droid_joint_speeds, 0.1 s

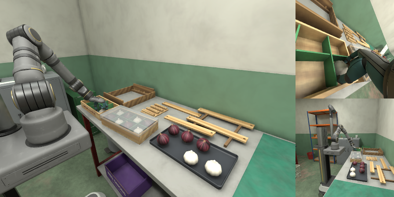R joints -83 38 -33 122 -36 37 130, 360 195 798, 6 -4 -100, 73 -69 7, 30, tips 13 10 104, 12 66 105, 5 38 52. Torso joints 521. Base. Camera 43 -596 1204, 62 69 -38, 73 -68 -4

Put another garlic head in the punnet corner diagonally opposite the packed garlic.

[0.00, 0.00, 0.00, 0.00, 0.00, 0.00, 0.00, 0.82, 0.000, -0.032, 0.009, -0.005, 0.030, 0.018, 0.000, 0.000, 0.000, 0.000, 0.000, 0.000, 0.00]
